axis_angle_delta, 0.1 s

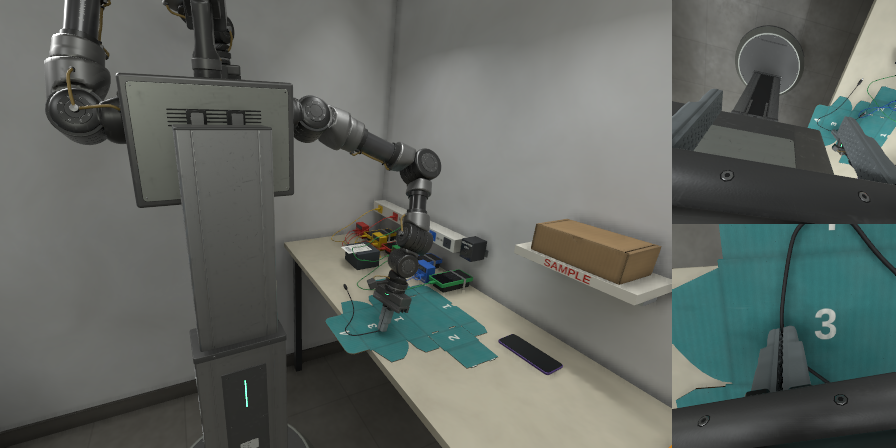R -124 -427 23, -4 29 -96, 99 15 0, 2. L 260 -58 639, 0 0 -100, 0 -100 0, 110. Base. Camera -855 106 653, 85 -42 -32, -44 -90 3

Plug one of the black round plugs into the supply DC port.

right position: -0.1 0.0 0.0; rotation: 0.96 0.29 -0.06 0.1; gripper: 0.0
left position: 0.0 0.0 0.0
base: 0.0 0.0 0.0
